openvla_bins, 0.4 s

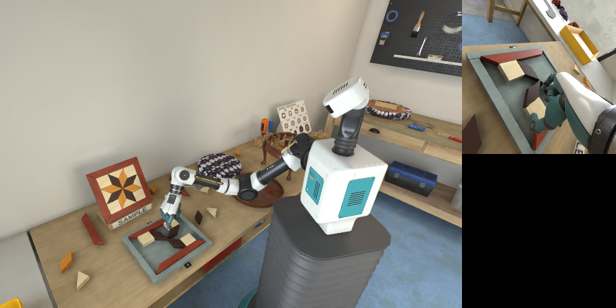R -259 312 1123, -6 87 49, -28 45 -85, 38, tips 15 11 114, 15 83 115, 6 44 74, -10 40 65, -22 40 58. Base. Camera 884, 7 -87 -48

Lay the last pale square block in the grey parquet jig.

107 91 193 124 179 157 101 128 128 128 128 128 128 128 128 128 128 128 128 128 127 129 128 128 128
